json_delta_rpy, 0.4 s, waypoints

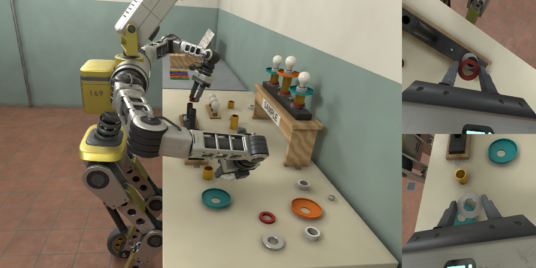R 370 -338 86, -17 62 -77, 97 26 0, 56. L 315 231 141, -35 -13 -93, -34 94 -1, 46. Base. Camera 152 -1155 618, 13 89 -43, 99 -12 7

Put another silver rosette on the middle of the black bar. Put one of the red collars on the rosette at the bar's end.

{"right": {"position": {"x": 5.2, "y": 114.8, "z": 26.0}, "rotation": {"roll": 0.2, "pitch": 0.0, "yaw": -0.1}, "grip": 0.36}, "left": {"position": {"x": -18.9, "y": 0.8, "z": -6.6}, "rotation": {"roll": 0.0, "pitch": 0.5, "yaw": -4.4}, "grip": 0.26}, "base": {"forward": -0.2, "left": 0.0, "turn_left": 0.0}}
